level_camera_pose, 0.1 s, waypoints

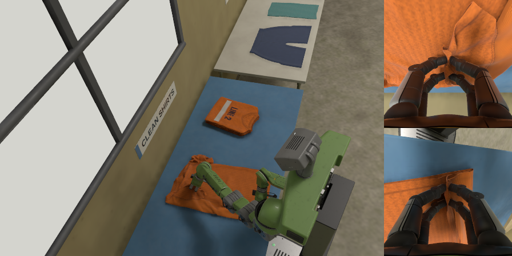R 163 1865 885, -13 90 -41, -28 -43 -86, 0, tips 19 -9 146, 18 7 147, -18 6 148, -18 -9 146. L -238 1858 1075, -37 93 9, -31 -3 -95, 0, tips 18 8 144, 18 -8 144, -18 -8 144, -18 6 144. Base. Camera 2710, -10 76 64, 99 13 0
R541966471487590459472457414000t500500500i500500500m500500500r500500500 L440965519463593509469497405000t500500500i500500500m500500500r500500500 B500500500

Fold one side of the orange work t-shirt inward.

R541966471487591460472458414000t500534477i500453460m500452459r500547462 L440965519464593509469497405000t500473482i500539471m500539471r500462470
